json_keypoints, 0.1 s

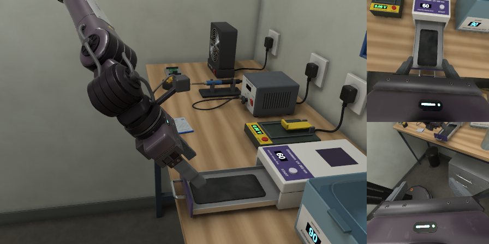R 465 -69 193, -17 77 -62, 97 3 -23, 110. L 529 363 78, 45 44 -78, 70 -71 0, 76. Camera 785 -47 441, -49 72 -49, 82 57 2
{"right": {"points": [484.7, -161.0, 266.7, 401.4, -70.3, 207.9, 527.7, -67.0, 177.6]}, "left": {"points": [475.7, 310.5, 171.4, 563.1, 328.9, 78.0, 495.6, 397.2, 77.7]}}

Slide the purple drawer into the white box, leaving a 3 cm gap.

{"right": {"points": [484.9, -160.9, 266.6, 401.6, -70.2, 207.8, 528.0, -66.9, 177.6]}, "left": {"points": [455.3, 289.8, 165.7, 541.7, 308.1, 71.4, 473.6, 375.9, 71.1]}}
